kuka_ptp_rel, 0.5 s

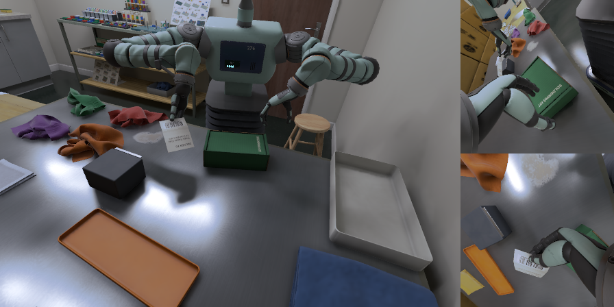R joints 73 65 -53 126 92 -112 -63, 533 -211 169, 93 -12 -34, -34 4 -94, 0, tips 13 38 104, 18 45 105, 4 46 105. L joints 79 60 -54 104 129 -89 -4, 482 121 161, 1 14 -99, 0 99 14, 61, tips 13 -2 105, 18 -77 105, 3 -76 105. Torso joints 195. Base. Camera 1149 -40 509, -80 2 -59, -3 100 7

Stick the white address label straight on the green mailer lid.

R: PTP_REL {A1 -2.65, A2 -1.51, A3 3.82, A4 3.67, A5 -1.19, A6 7.94, A7 -19.39}
L: GRIP(61.6)
